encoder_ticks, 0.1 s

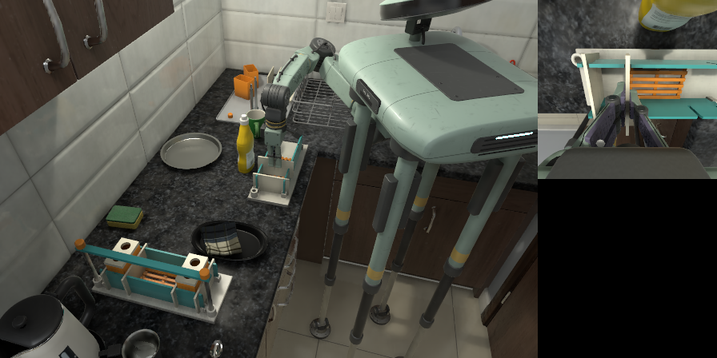R joints -12 105 -76 132 111 -90 84, 276 332 100, 0 0 -100, 88 -47 0, 4. Torso joints 612. Base. Camera -719 579 907, 74 -17 -65, -22 -98 0
1911,3246,1186,3553,3309,1023,3007,4,612,0,0,2048

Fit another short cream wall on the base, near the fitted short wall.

1910,3242,1177,3558,3299,1028,3010,0,612,0,0,2048
